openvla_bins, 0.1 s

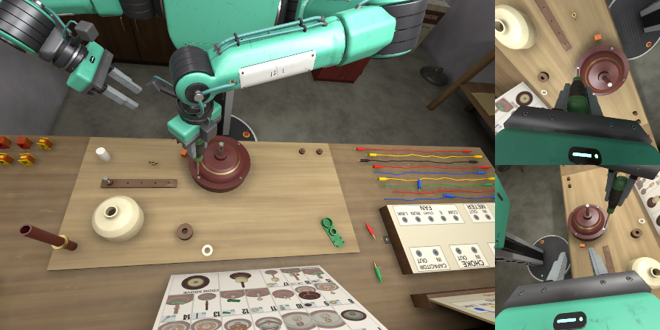R -279 -168 554, 56 38 74, 7 87 -49, 44. L -122 -42 552, -16 50 85, 59 -64 49, 29. Base. Camera 694, 15 -49 -86

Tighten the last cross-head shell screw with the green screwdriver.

128 128 128 128 128 128 103 127 129 130 128 128 128 0 128 128 128
